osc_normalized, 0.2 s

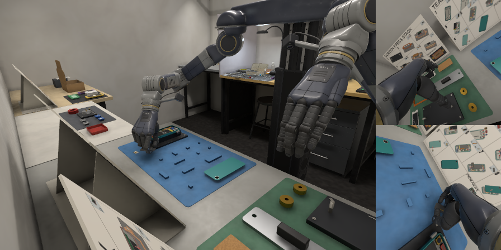R 520 -175 20, -1 0 -100, 80 60 0, 7, tips 18 31 107, 18 62 108, 6 44 67, -10 41 60, -21 40 55. L 430 268 193, 0 0 -100, -100 0 0, 96, tips 15 12 123, 21 -106 124, 4 -106 125, -13 -107 122, -28 -104 102. Base. Camera 836 436 386, -57 -73 -38, -77 63 -5

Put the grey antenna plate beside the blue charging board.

[-0.002, -0.001, 0.025, -0.003, 0.001, 0.223, 0.94, 0.000, 0.000, 0.000, 0.000, 0.000, 0.000, 0.000, 0.000, 0.000, 0.000, 0.000, 0.000, 0.000, 0.000, 0.000, 0.000, 0.000, 0.000, 0.000, 0.000, 0.000, -1.00, 0.000, 0.000, 0.000, 0.000, 0.000, 0.000, 0.000, 0.000, 0.000, 0.000, 0.000, 0.000, 0.000, 0.000, 0.000, 0.000, 0.000, 0.000]
